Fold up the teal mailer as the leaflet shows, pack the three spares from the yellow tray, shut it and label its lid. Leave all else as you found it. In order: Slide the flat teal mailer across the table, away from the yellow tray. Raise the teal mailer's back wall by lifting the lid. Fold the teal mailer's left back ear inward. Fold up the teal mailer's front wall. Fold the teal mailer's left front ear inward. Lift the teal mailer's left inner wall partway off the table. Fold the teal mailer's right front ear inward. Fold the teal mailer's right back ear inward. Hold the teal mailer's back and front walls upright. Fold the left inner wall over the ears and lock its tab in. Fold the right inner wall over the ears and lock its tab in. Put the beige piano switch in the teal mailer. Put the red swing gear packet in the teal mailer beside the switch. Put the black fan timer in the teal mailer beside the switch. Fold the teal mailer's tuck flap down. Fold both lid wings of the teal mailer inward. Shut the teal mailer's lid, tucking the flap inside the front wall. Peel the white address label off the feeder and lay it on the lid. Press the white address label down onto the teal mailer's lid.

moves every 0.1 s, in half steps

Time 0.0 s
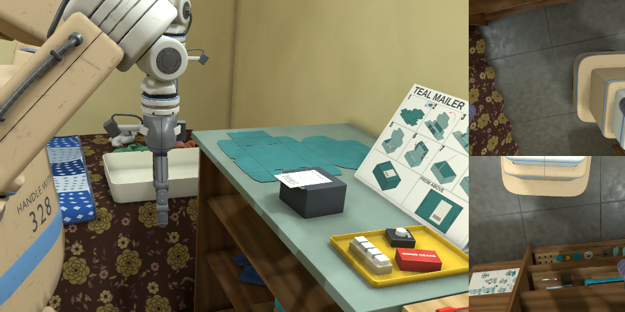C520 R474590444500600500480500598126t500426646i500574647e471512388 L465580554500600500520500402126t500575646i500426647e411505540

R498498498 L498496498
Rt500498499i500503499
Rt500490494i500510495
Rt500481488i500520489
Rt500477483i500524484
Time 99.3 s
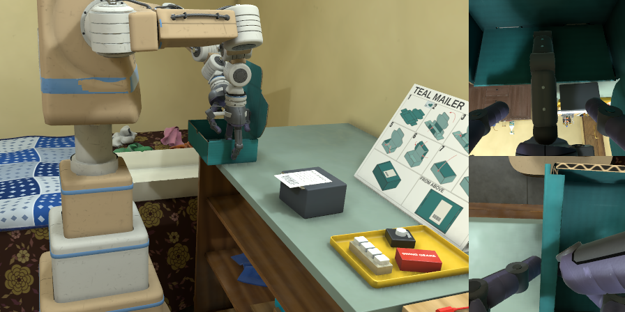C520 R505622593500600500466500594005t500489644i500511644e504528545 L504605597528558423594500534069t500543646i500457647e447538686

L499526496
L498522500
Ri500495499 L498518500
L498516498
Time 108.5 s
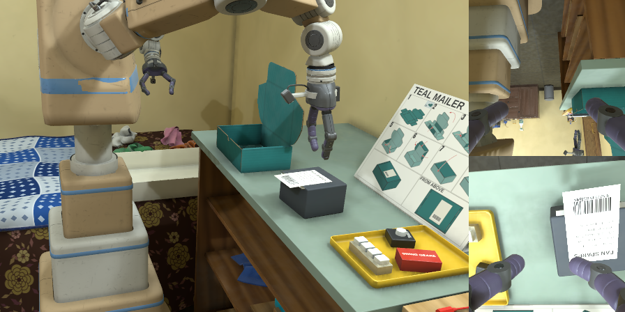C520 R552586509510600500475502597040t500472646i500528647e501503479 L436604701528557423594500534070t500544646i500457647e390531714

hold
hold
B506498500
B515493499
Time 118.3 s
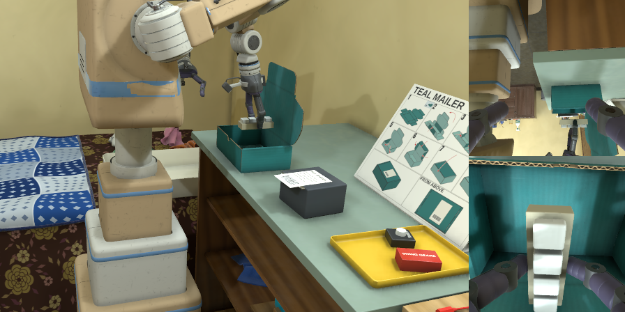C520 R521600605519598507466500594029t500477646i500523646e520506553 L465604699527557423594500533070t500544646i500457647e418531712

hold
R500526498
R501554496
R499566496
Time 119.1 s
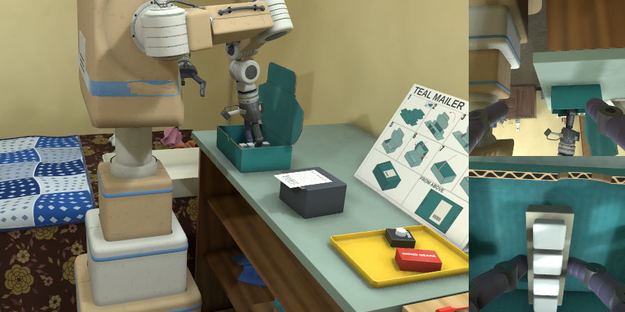C520 R521621605519598507467500594029t500477646i500523646e522523556 L465604699527557423594500533070t500544646i500457647e418530712

R498526498e499532504
R499512496e499516504
Re500506502
hold
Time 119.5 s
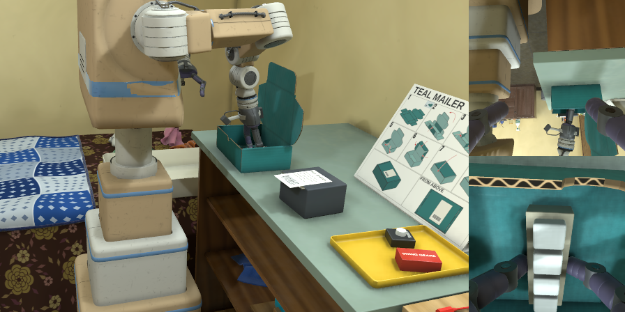C520 R522624605519598507466500594029t500477646i500523646e522527556 L465604699527557423594500533070t500544646i500457647e418531712

hold
R498496498
hold
Rt500506498i500492498
Rt500499500i500499500
Rt500498500i500502500
Rt500496500i500504500
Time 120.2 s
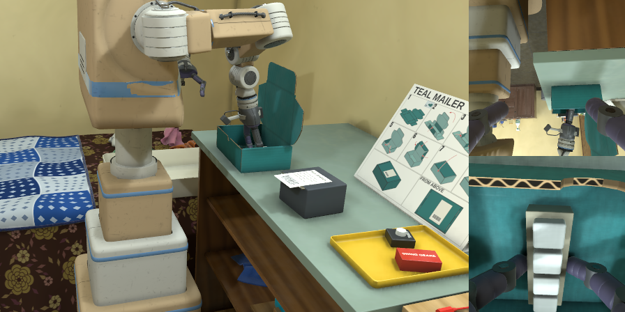C520 R522624605520598507466500594032t500475646i500524647e522527556 L465604699527557423594500533070t500544646i500457647e418531712

Rt500493500i500507500
hold
hold
hold
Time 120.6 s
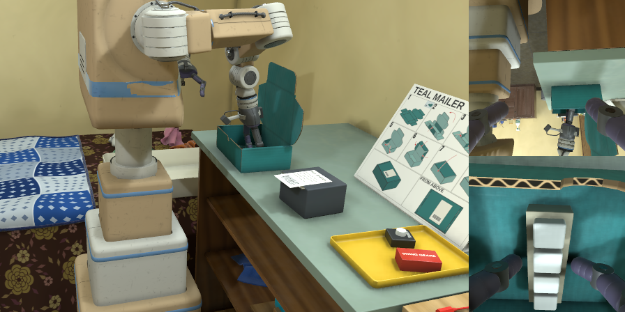C520 R522624605520598507466500594045t500469646i500530647e522527556 L465604699527557423594500533070t500544646i500457647e418531712

R498490498
R498474498
R501454496
R499440496
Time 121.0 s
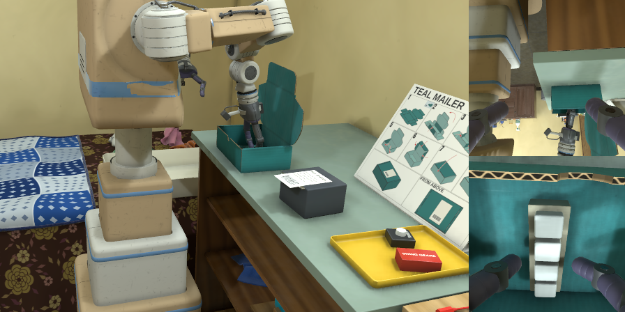C520 R522619605520598507466500594046t500469646i500531647e523524555 L465604699527557423594500533070t500544646i500457647e418531712

R499430496
R498424498e493444495
R504428472498504498500e498436482
R514440427499510496500e512430455
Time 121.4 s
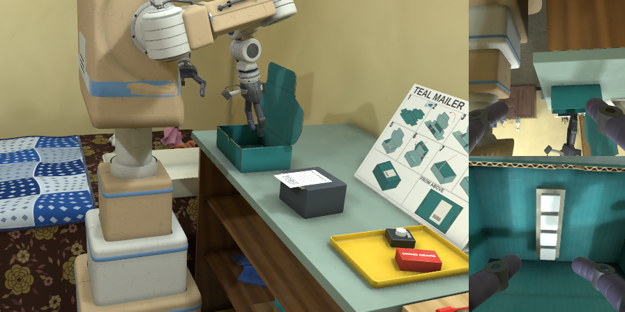C520 R522604603520598507468500595046t500469646i500531647e523512552 L465604699527557423594500533070t500544646i500457647e418531712

R526454394497512494500e523434432
R540466380497512494500e531450417
R552478380497512496500e534472412
R558486383497510496500e535484404
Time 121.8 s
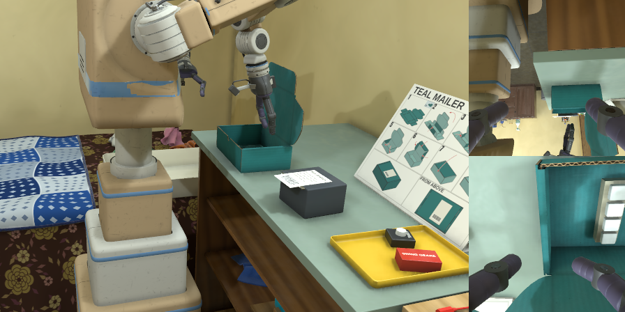C520 R530596579525597504476502597046t500469646i500531647e529501534 L465604699527557423594500533070t500544646i500457647e418531712

R561490387497508496500e529492403
R565494390497510496500e521498402
R569496390497510496500e515502399
R571498392497508496500
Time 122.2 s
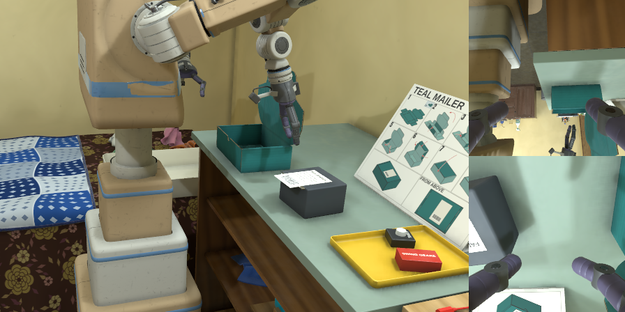C520 R544595556529596501482505598046t500469646i500531647e534500511 L465604699527557423594500533070t500544646i500457647e418531712

R572500396495508495500
R576502395495508495500
R578504397497508496500
R580506400497510496500
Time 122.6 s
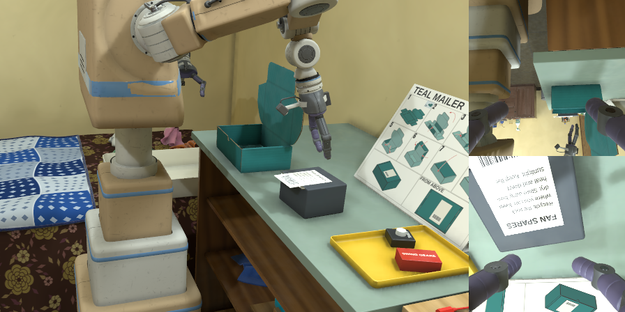C520 R561596533531595496488508599046t500469646i500531647e534504489 L465604699527557423594500533070t500544646i500457647e418531712

R577508403497510496500
R579510401497510494500
R581512402497510494500
R582516400497510494500e493538463
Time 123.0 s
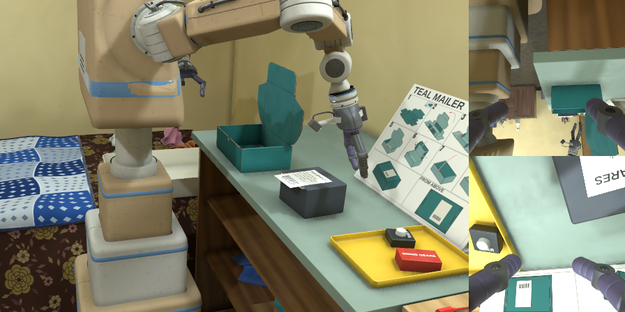C520 R578598512533594492496510599046t500469646i500531647e530510476 L465604699527557423594500533070t500544646i500457647e418531712

R576516401497510494500e494538469
R570516396495512495500e495546473
R563514391497512496500e495538477
R550516383497514494500e491536475
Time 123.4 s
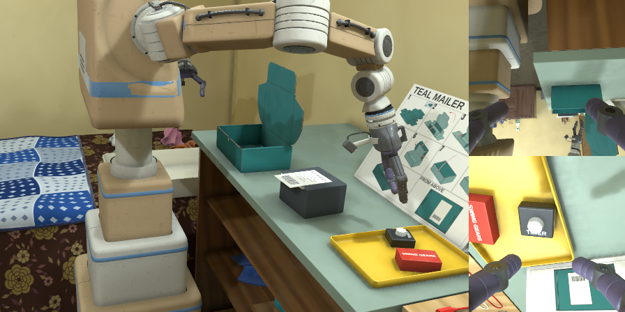C520 R592602493534593487503512599046t500469646i500531647e529519469 L465604699527557423594500533070t500544646i500457647e418531712

R529512383497512494500
R508508378497512496500
R496502405497510496500
R494500453
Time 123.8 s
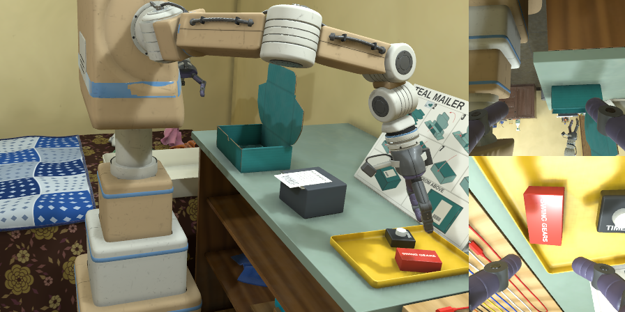C520 R597605465535592482513514598046t500469646i500531647e524523461 L465604698527557423594500533070t500544646i500457647e418531712

hold
hold
hold
hold
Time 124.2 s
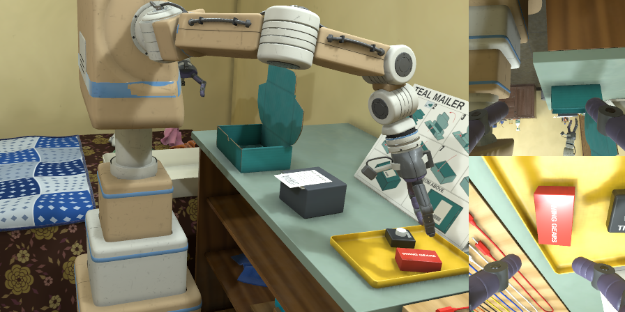C520 R597605464536592481514515598046t500469646i500531647e523523460 L465604699527557423594500533070t500544646i500457647e418531712

hold
hold
hold
R498526502502498500500t500494500i500506500
R498556502502494500500
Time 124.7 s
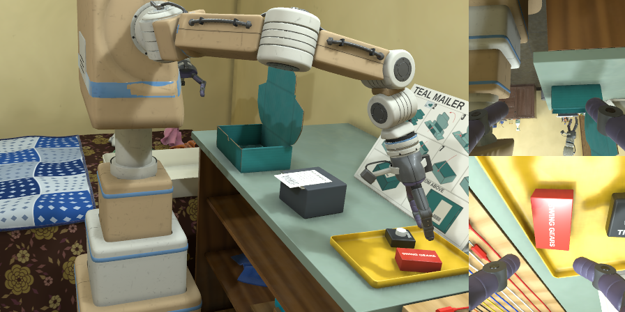C520 R596609464536592482513514598051t500466646i500533647e523524461 L465604699527557423594500533070t500544646i500457647e418531712

R498566500
R496558499i500502500
R496544499
R498530500
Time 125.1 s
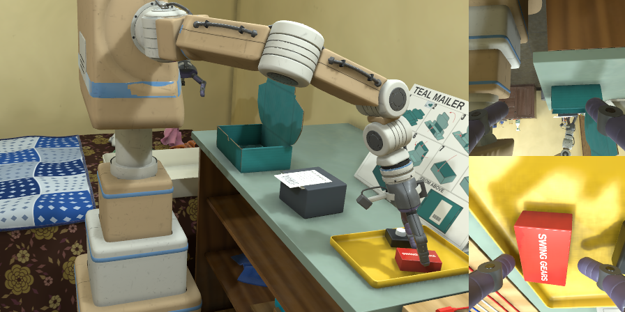C520 R596621464536592483511514598057t500463646i500536647e525530462 L465604698527557423594500533070t500544646i500457647e418531712

R498516500
hold
hold
hold
Rt500505500i500495500
